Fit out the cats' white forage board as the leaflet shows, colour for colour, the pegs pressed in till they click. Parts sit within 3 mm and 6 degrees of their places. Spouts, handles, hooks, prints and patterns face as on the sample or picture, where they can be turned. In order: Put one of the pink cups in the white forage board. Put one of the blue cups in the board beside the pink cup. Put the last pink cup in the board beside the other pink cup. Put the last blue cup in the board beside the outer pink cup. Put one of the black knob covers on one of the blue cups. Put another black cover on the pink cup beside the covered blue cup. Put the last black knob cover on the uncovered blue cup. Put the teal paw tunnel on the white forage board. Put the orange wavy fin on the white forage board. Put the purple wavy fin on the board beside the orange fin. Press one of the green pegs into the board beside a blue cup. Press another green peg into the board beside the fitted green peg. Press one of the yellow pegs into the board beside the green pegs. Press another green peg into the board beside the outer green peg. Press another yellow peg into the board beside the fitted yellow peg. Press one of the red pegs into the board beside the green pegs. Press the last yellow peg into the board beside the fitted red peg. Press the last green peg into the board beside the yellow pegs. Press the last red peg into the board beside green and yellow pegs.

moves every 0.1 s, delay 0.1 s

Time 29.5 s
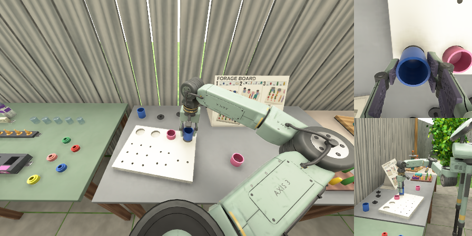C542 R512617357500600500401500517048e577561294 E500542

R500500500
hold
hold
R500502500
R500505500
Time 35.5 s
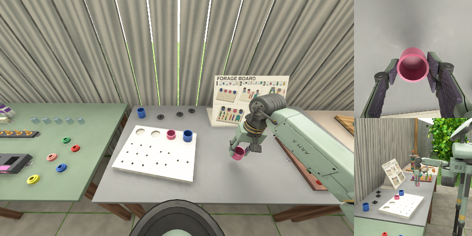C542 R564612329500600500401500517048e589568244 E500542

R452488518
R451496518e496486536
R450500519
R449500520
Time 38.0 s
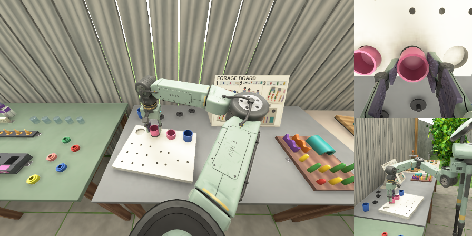C542 R467618365500600500401500517048e548556324 E500542

R501509500
R500512500
R500510500
R500507500500500500512
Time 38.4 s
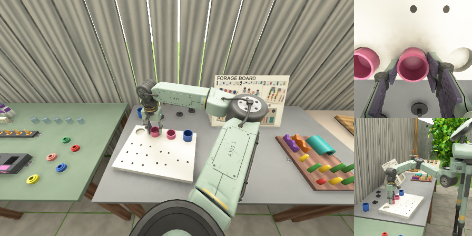C542 R468623365500600500401500517048e548558324 E500542

hold
hold
hold
hold
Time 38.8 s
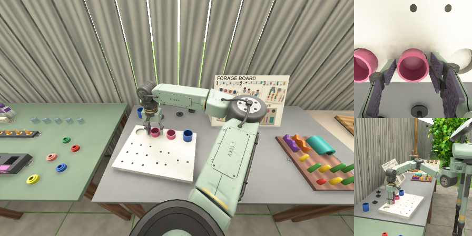C542 R468624365500600500401500517060e548558324 E500542

hold
R500487500
R499474502e498484497
R495466508
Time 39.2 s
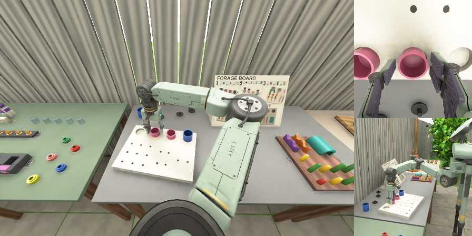C542 R468620365500600500401500517060e548557324 E500542

R489466517500500500510
R480478529
R474491539
R471500544
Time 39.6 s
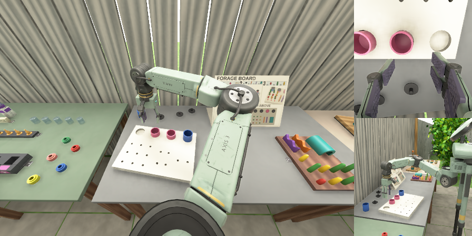C542 R461608375500600500401500517066e541552327 E500542

R471503544
R471503545
R471504545
R472507543
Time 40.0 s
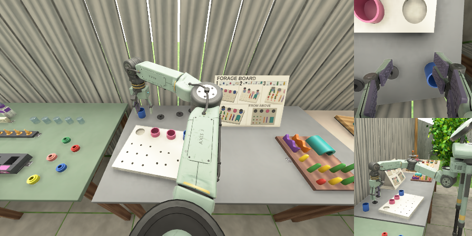C542 R449609394500600499401500517070e521555336 E500542

R474510539
R481513529
R489515518
R496511509
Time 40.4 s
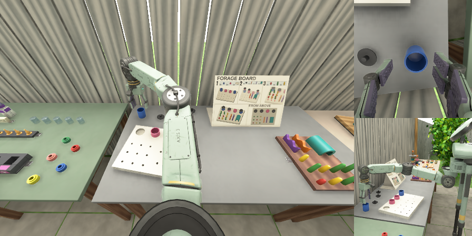C542 R439613408500600499401500517070e498560339 E500542

hold
hold
hold
R499514501
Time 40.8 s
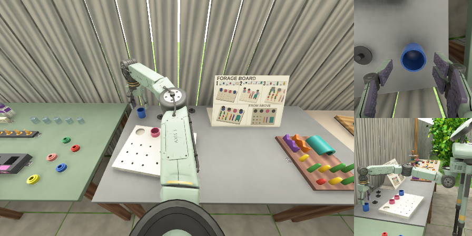C542 R438615409500600500401500517070e495561340 E500542

R499526501
R499526500
R500517500500500500460
R501509500500500500460
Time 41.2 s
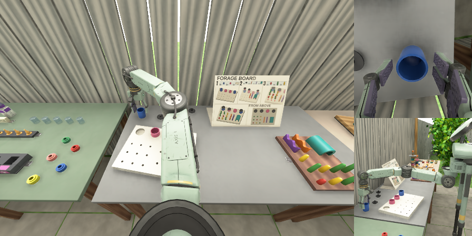C542 R438624409500600500401500517070e496565340 E500542

R500504500501500500460
R500501500501500500460
R500500500500500500460
R500500500500500500460
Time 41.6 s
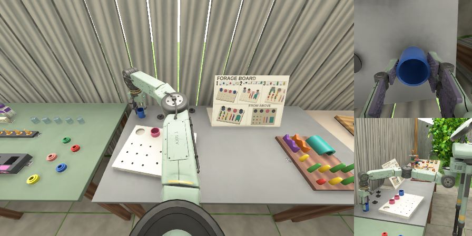C542 R438626409500600501401500517049e497566341 E500542

R500500500500500500490
R500500500500500500490
R500500500500500500490
hold
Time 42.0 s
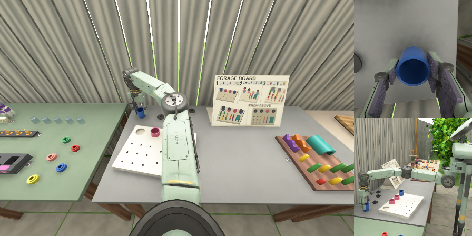C542 R438626409500600500401500517048e497566341 E500542

hold
R500489498
R501479494
R504477480
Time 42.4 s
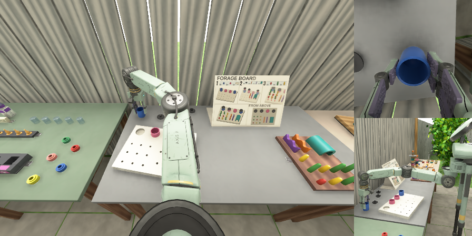C542 R438623409500600501401500517048e497565340 E500542

R506481466
R508485458499500500500
R508489455
R508492453
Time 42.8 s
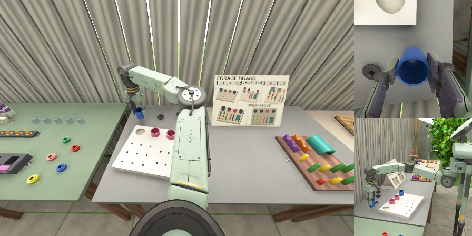C542 R441615394500600501401500517048e510559339 E500542

R508494454
R507496456
R506501461
R504508473
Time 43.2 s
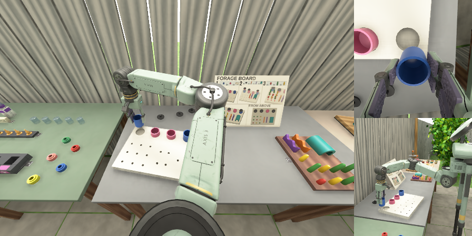C542 R444613375500600501401500517048e524554335 E500542

R503513484
R501510493
hold
hold
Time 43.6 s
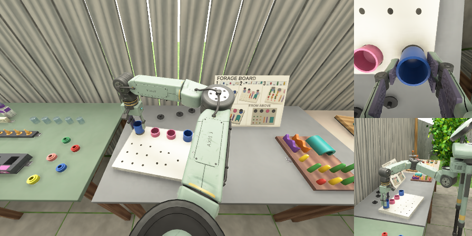C542 R445617368500600500401500517048e529555333 E500542

R500502500
R501506500
R501510501
R500512501
R500510500
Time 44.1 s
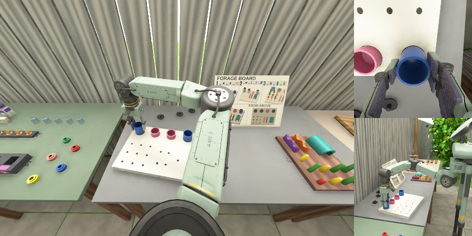C542 R446619369500600500401500517048e529556334 E500542

R500507500500500500512
hold
hold
hold
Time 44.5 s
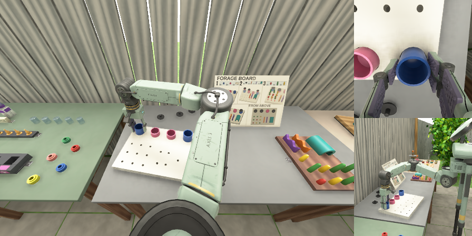C542 R446622369500600500401500517053e529558334 E500542

hold
hold
R500489499
R501477500
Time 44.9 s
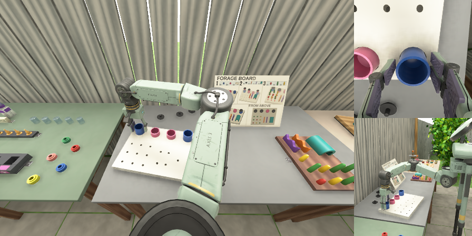C542 R446622369500600500401500517060e529558334 E500542

R503467505
R508464512500500500474
R516477523
R523495533
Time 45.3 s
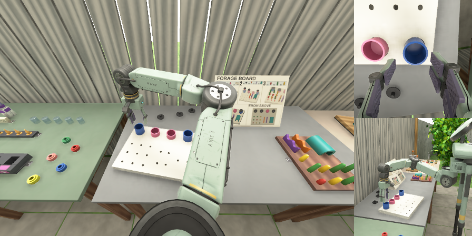C542 R448608372500600500401500517059e529552332 E500542

R526508538
R526513539
R525514538
R525516537
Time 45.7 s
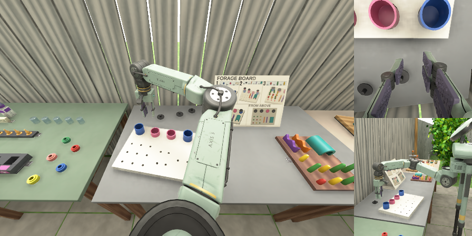C542 R459611389500600499401500517034e530555333 E500542

R523517535
R521519531
R515519522
R508517512
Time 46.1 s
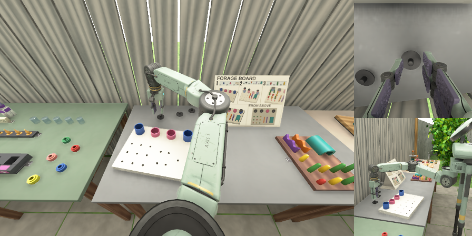C542 R469619403500600499401500517034e528561335 E500542

R503510505
hold
hold
hold
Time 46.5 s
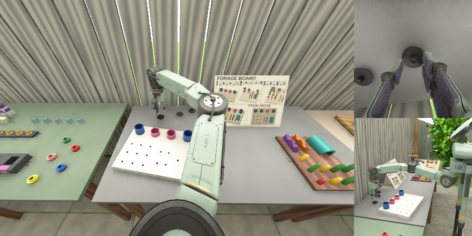C542 R470622405500600500401500517034e527563336 E500542

R499508501
R499516501
R499516500
R500510500500500500466
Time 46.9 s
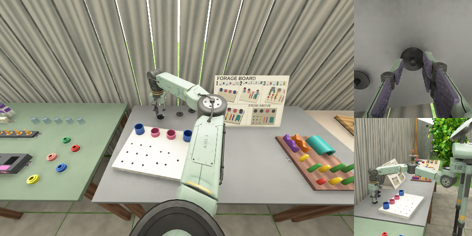C542 R470627406500600500401500517034e527565336 E500542

R500505500
R500503500
hold
hold
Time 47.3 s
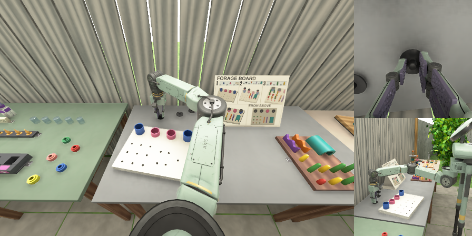C542 R470629406500600500401500517018e527567336 E500542

hold
hold
hold
hold
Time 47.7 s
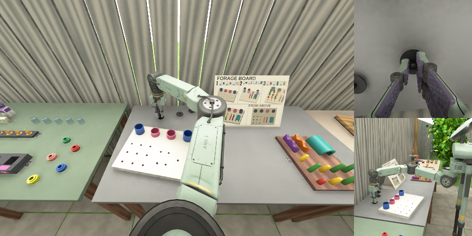C542 R470629406500600500401500517011e527567336 E500542

R499488498
R496476494
R488469483
R480470471
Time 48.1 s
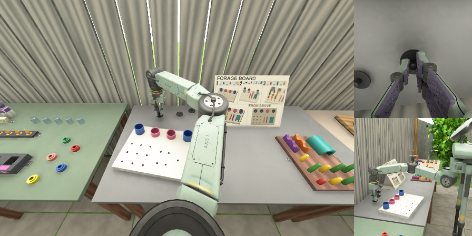C542 R468622404500600500401500517011e528564335 E500542

R476474464
R474478461
R473480460e500481495
R473482460e498483496
